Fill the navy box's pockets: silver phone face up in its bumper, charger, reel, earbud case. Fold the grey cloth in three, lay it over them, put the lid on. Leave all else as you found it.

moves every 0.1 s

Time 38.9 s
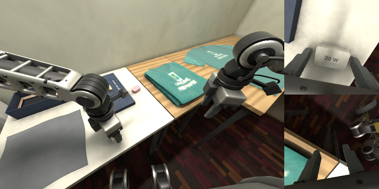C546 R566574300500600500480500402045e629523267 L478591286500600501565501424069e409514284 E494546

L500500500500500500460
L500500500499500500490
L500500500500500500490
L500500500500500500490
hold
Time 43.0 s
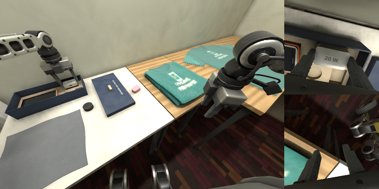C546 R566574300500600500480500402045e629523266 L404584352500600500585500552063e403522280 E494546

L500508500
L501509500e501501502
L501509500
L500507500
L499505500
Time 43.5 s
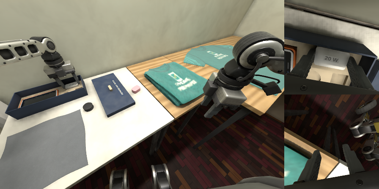C546 R566574300500600500480500402045e629523267 L404589352500600500585500552063e403524281 E494546

hold
L500501500
hold
L500501500500501500510
L500501500500500500507
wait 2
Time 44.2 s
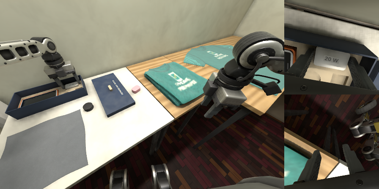C546 R566574300500600500480500402045e629523266 L404590352500600500585500552070e403524281 E494546

L500498500
L500488500
L500476499
L503466497500501500500
L509463492499502500497
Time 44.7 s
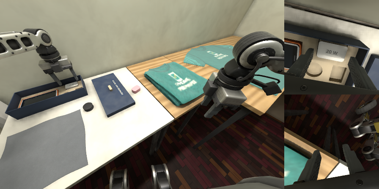C546 R566574300500600500480500402045e629523267 L404583352500600500585500552070e402520280 E494546

L521476480499503500500e488481484
L531492468500504500500
L536500463500504500500
L538502462500505499496
L539503462499505499500
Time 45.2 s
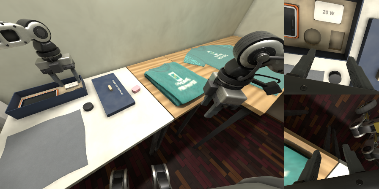C546 R566574300500600500480500402045e629523266 L421574336500600501589500545063e393514269 E494546

L538504462499505500500e492496488
L536503464499505500500e495495491
L533503467499504499497e497496494
L526503475499503499500
L517502484500502499500
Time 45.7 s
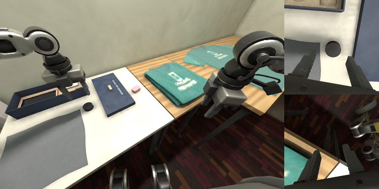C546 R566574300500600500480500402045e629523267 L439576318500600500593500538060e391512265 E494546

L508501492
hold
L500500500
hold
L500502500
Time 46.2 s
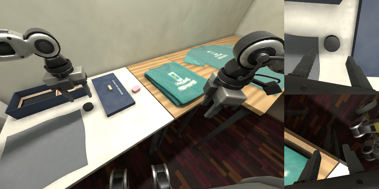C546 R566574300500600500480500402045e629523267 L441576316500600500593500537060e391512264 E494546

L500511502
L499521503499500501500
L499528503
L499530502
L500525500
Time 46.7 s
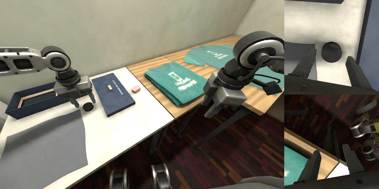C546 R566574300500600500480500402045e629523266 L440589317499600499593501537060e391516267 E494546

L500518500
L500509500
L500503500
hold
L500500500500500500460
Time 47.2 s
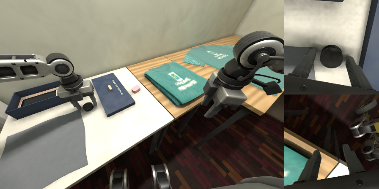C546 R566574300500600500480500402045e629523267 L440592317500600499593501537060e391519268 E494546

L500500500500500500460
L500500500500500500460
L500500500500500500490
L500500500500500500490
L500500500500500500490
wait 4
L500487500
L500474500e499487495
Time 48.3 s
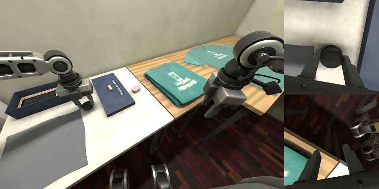C546 R566574300500600500480500402045e629523266 L441588317500600500593500537042e391518267 E494546

L498464501500499500500e500482494
L493462504500496500500
L478471512500486500500
L462485519499477500500
L454495523500473500500
